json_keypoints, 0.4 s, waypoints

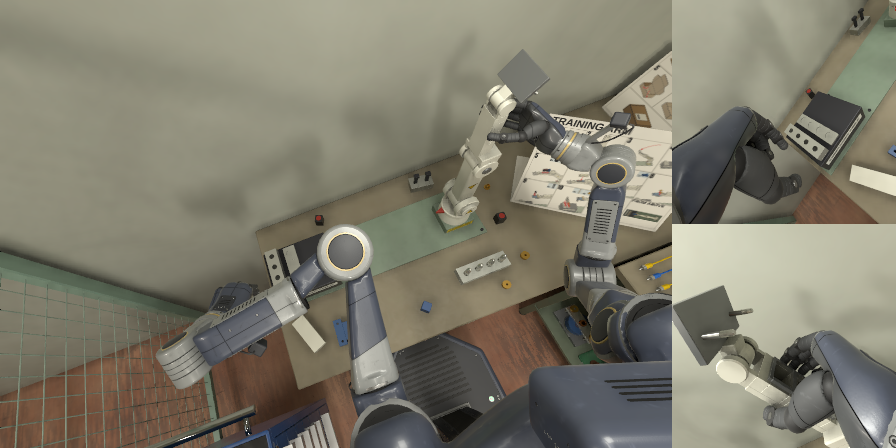R 540 -208 485, 35 94 0, 94 -35 0, 55, tips 15 12 124, 21 82 125, 4 82 125, -12 83 121, -28 85 109. L 401 410 331, 0 0 -100, -91 42 0, 21, tips 15 -21 125, 15 -72 126, 6 -44 75, -10 -40 66, -21 -39 60. Base. Camera 188 187 1065, 41 -3 -91, -34 -93 -13
{"right": {"points": [498.1, -320.9, 484.9, 504.5, -195.3, 485.0, 575.1, -221.5, 484.8], "thumb": [15.1, 11.9, 124.4], "index": [20.9, 82.2, 125.3], "middle": [4.0, 82.0, 125.0], "ring": [-12.3, 83.1, 121.4], "little": [-27.5, 84.7, 108.9]}, "left": {"points": [400.6, 409.2, 450.7, 382.0, 418.4, 330.8, 419.5, 400.9, 330.7], "thumb": [15.0, -21.3, 124.7], "index": [15.2, -71.7, 125.7], "middle": [6.1, -43.5, 74.6], "ring": [-10.0, -40.1, 66.3], "little": [-21.5, -39.0, 60.0]}, "base": [0.0, 0.0, 0.000]}

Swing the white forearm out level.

{"right": {"points": [540.1, -328.9, 485.8, 502.7, -208.8, 486.1, 578.1, -209.0, 486.2], "thumb": [15.3, 11.6, 124.4], "index": [20.6, 82.4, 125.2], "middle": [3.9, 82.1, 125.0], "ring": [-12.4, 82.9, 121.4], "little": [-27.5, 84.4, 109.6]}, "left": {"points": [400.8, 409.2, 450.8, 381.9, 418.4, 330.8, 419.8, 400.7, 330.8], "thumb": [15.3, -20.7, 124.4], "index": [15.0, -72.0, 125.7], "middle": [6.3, -43.6, 74.1], "little": [-21.6, -39.2, 59.4]}}
